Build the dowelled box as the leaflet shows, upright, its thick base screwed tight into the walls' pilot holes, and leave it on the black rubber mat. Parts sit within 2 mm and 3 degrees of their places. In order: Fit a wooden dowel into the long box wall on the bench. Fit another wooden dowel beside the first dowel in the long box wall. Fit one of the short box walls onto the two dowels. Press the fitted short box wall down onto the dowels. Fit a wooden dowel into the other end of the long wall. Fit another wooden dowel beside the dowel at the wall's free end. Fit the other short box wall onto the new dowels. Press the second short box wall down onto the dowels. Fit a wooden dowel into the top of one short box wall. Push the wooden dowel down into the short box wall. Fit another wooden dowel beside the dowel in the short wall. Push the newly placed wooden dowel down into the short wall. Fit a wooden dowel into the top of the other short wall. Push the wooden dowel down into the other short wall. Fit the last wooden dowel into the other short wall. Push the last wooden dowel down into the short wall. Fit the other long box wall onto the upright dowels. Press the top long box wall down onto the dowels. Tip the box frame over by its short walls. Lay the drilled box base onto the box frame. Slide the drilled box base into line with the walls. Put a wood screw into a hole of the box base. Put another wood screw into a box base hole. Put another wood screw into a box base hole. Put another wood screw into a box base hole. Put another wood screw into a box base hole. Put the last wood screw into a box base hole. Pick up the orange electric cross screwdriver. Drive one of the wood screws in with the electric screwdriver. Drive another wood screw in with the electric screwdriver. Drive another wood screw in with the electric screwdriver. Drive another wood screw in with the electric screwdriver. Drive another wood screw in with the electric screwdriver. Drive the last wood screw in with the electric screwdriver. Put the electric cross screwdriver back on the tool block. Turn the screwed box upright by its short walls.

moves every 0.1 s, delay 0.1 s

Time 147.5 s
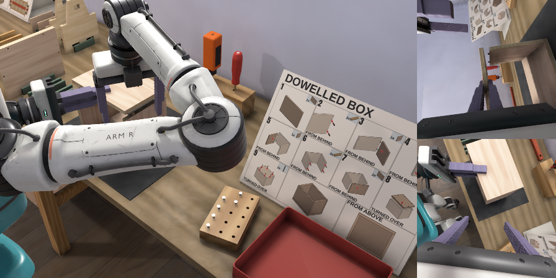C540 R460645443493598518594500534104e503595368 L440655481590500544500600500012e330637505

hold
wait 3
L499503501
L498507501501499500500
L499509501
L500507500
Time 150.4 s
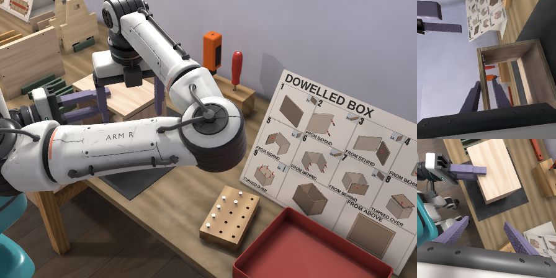C540 R460645443493598519594500534104e503595368 L440660481589500545500600500034e330640504

Le487517492
Le480525487
Le478527484
Le479527481
Le481526480
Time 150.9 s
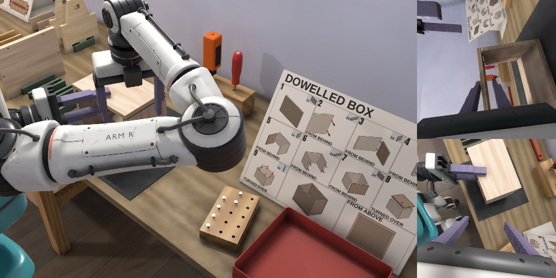C540 R460645443493598519594500534104e503595368 L440660481589500545500600500034e323649499

Le483525478
Le484525476
Le485524474
Le487522473
L500499500e488521472
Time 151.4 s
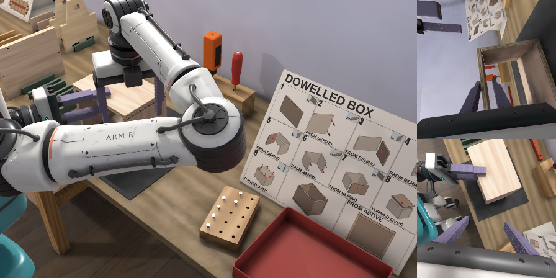C540 R460645443493598518594500534104e503595368 L440660481589500545500600500034e313663487

Le490521470
L500500500e491520468
Le494515474
hold
hold
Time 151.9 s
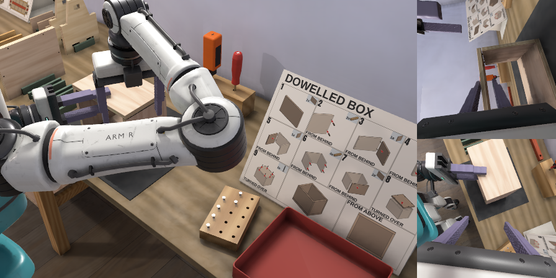C540 R460645443493598519594500534104e503595368 L440660481589500545500600500034e308673471

hold
Le499505489
Le497512474
Le497515465
Le498514463
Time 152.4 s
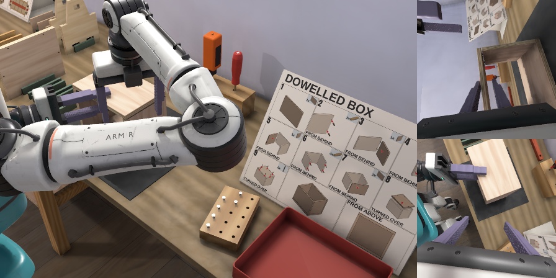C540 R460645443493598519594500534104e503595368 L440660481589500545500600500034e308676466

Le500512462
Le502511462
Le503509464
Le503505475
hold
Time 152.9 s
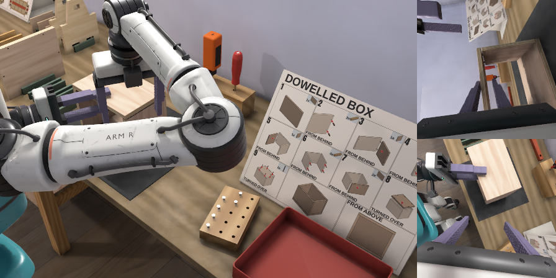C540 R460645443493598518594500534104e503595368 L440660481590500544500600500034e308682446

hold
hold
Le499499505
Le498496519
Le497493531
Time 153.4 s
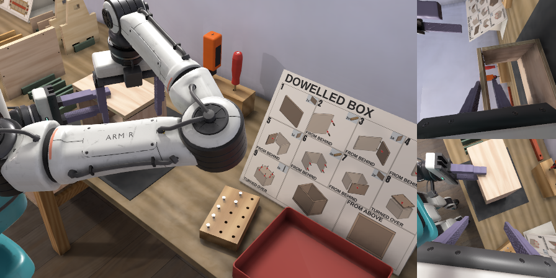C540 R460645443493598519594500534104e503595368 L440660481590500545500600500034e308682444

Le498491536
Le499489537
Le501486538
Le503484537
Le505483536
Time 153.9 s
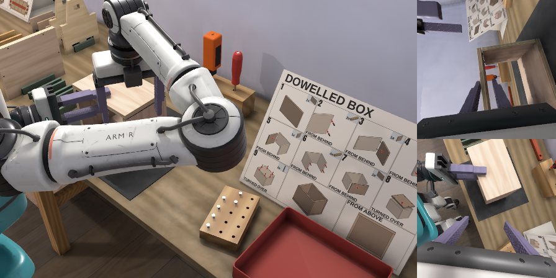C540 R460645443493598519594500534104e503595368 L440660481589500545500600500034e307677463

Le507481536
Le509480534
Le511479532
Le512477531
Le514476529
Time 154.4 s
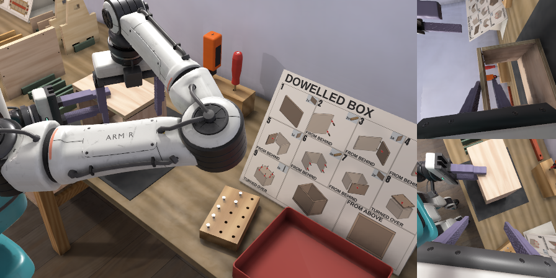C540 R460645443493598518594500534104e503595368 L440660481589500545500600500034e311667481

Le515476527
Le517475525
Le519473523
Le520472521
Le522472519
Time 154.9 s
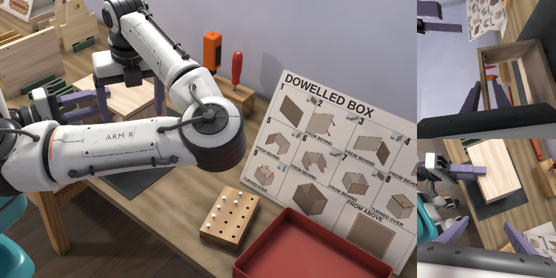C540 R460645443493598519594500534104e503595368 L440660481589500545500600500034e319653496

Le524471517
Le525470515
R499500502500501500516 L498499497500500501536e522474511
R497500508499506500500 L491496490e512487504
R495499515498511500500 L484494482499500500500e502500499
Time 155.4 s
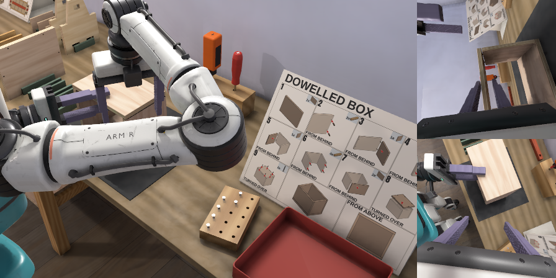C540 R460645444493598518594500533104e503595368 L439659480590500545500600501034e331638505

R493499520498514501500 L479496477498501500500e495507497
R492500523497516501500 L478498479495504500500e487504499
R491500524497517501500 L482499493491507500500e473488506
R491500525497516500500 L487498507487509500500
R491501526498516500500 L489496514485510502500
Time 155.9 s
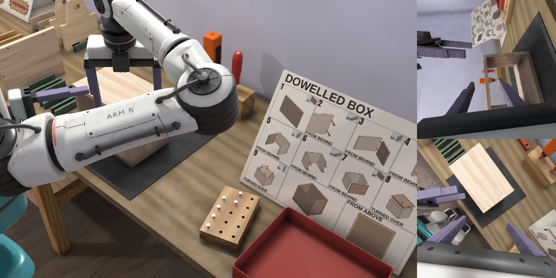C540 R456645455497599514600503505120e501590383 L429658473592504538499599490070e326637505

R491502526498517501500 L488495516484510503500
R491503526497517501500 L488495516484509503500
R491503526497516501500 L488495516484508504500
R491504526497516500500 L488495516484508505500
R492506526497516500500 L488495514484508506500
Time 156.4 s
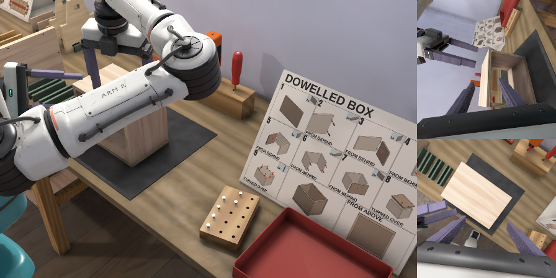C540 R451646469499600508596503473120e495587401 L422655481597519519490592461070e299618506

R491507526498517501500 L488495513484508506500
R491507526498517501500e483497525 L489495512485507506500
R491508525497516500500 L490496511485507507500
R491508524498515500500 L491496510484507507500
R492508520498513501500 L492497510484506507500
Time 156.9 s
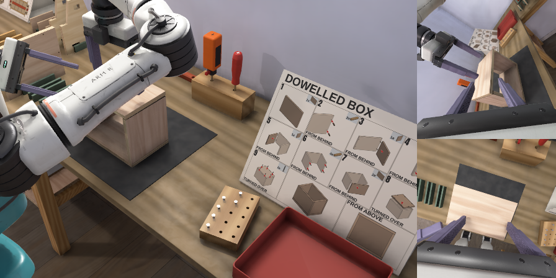C540 R446650483500600502583501444120e485586416 L416652488595532498473574439070e283606499

R494506515499509501500 L493498508485506508500
R497503508500504500500 L494499508485506508500
L494500508485505509500e507484502
L494502507485505510500e510490504
L495503507486505510500e513493506
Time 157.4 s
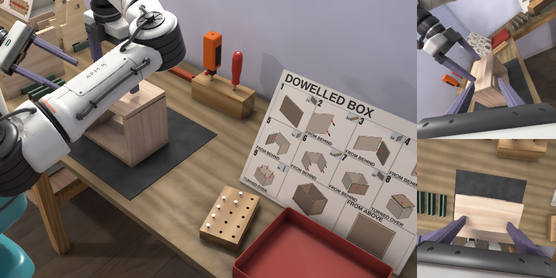C540 R444653489500600500576500435120e479588422 L412652493588542477457548424070e284594498

L497504508486505510500e516495508
L498506508486505510500e519499510
L499508508486504510500e521502511
L500509508486504511500e523503511
L501511509486504512500e526506512
